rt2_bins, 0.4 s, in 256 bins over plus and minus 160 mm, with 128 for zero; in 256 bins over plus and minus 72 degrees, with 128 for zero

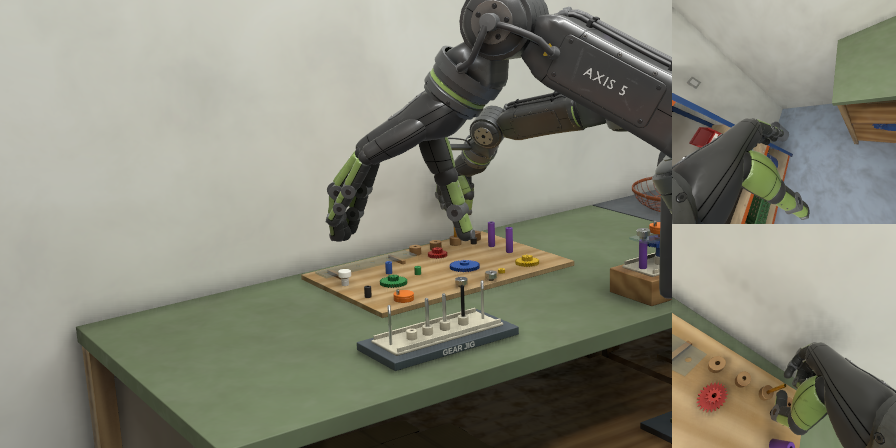R 553 -657 919, 0 0 -100, 76 -65 1, 10, tips 17 29 106, 18 65 108, 7 44 74, -10 41 66, -21 39 60. L 313 474 1224, 0 0 -100, -100 0 0, 96, tips 15 12 123, 21 -106 124, 4 -106 125, -13 -107 122, -28 -104 102. Base. Camera 6 1472 1517, 34 -90 -26, -94 -34 -6

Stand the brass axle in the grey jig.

0 128 128 122 128 128 128 229 128 128 128 128 128 128 128 128 128 128 128 128 128 128 128 128 128 128 128 128 128 0 128 128 128 128 128 128 128 128 128 128 128 128 128 128 128 128 128 128
